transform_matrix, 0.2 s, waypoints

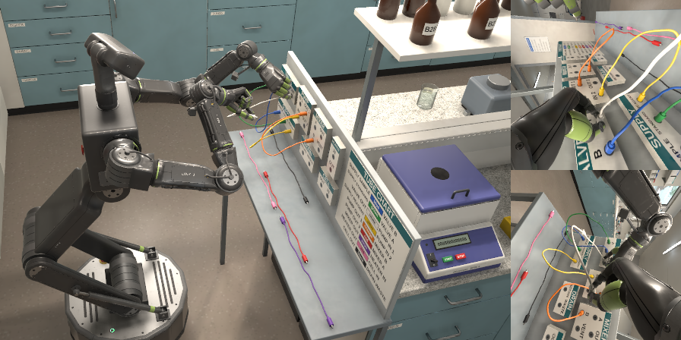R 493 -15 275, 71 -38 -60, 46 89 -2, 1, tips 15 36 124, 16 60 125, 6 45 62, -10 42 56, -22 41 51. L 673 109 257, 76 -1 -64, 2 100 1, 0, tips 18 -36 124, 17 -58 125, 7 -45 64, -10 -42 57, -22 -41 52. Base. Camera -1 -1487 1373, 26 71 -66, 96 -28 7
right matrix: -0.540 0.458 0.706 0.493 0.262 0.889 -0.377 -0.015 -0.800 -0.018 -0.600 0.275; gripper: 0.001; thumb: 0.015 0.036 0.124; index: 0.016 0.060 0.125; middle: 0.006 0.045 0.062; ring: -0.010 0.042 0.056; little: -0.022 0.041 0.051
left matrix: -0.644 0.019 0.765 0.673 0.017 1.000 -0.011 0.109 -0.765 0.006 -0.644 0.257; gripper: 0.000; thumb: 0.018 -0.036 0.124; index: 0.017 -0.058 0.125; middle: 0.007 -0.045 0.064; ring: -0.010 -0.042 0.057; little: -0.022 -0.041 0.052
base: 0.000 0.000 0.000

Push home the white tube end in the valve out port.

right matrix: -0.541 0.458 0.705 0.493 0.262 0.889 -0.377 -0.015 -0.799 -0.019 -0.601 0.274; gripper: 0.000; thumb: 0.017 0.049 0.120; index: 0.018 0.048 0.122; ring: -0.010 0.041 0.057; little: -0.021 0.041 0.051
left matrix: -0.644 0.028 0.764 0.680 0.022 1.000 -0.017 0.112 -0.764 0.006 -0.645 0.255; thumb: 0.019 -0.069 0.107; index: 0.023 -0.025 0.107; middle: 0.007 -0.045 0.063; ring: -0.010 -0.043 0.056; little: -0.022 -0.041 0.051
